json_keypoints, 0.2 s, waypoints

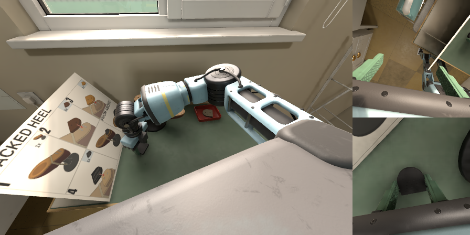R 422 27 928, 0 0 -100, 75 -67 0, 52. L 334 370 1243, 0 0 -100, 0 -100 0, 110. Base. Head -21 48. Camera 122 -28 1413, 63 -24 -74, -36 -93 0
{"right": {"points": [422.1, 26.9, 1048.5, 395.0, 51.3, 928.6, 448.7, 3.3, 928.4]}, "left": {"points": [334.6, 369.9, 1363.0, 334.3, 304.8, 1243.0, 334.3, 434.8, 1242.9]}, "base": [0.0, 0.0, 0.000], "head": [-0.367, 0.836]}

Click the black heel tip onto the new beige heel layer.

{"right": {"points": [422.0, 26.9, 1064.5, 399.6, 47.2, 944.6, 444.2, 7.4, 944.4]}, "base": [-0.1, 0.0, 0.000], "head": [-0.365, 0.836]}
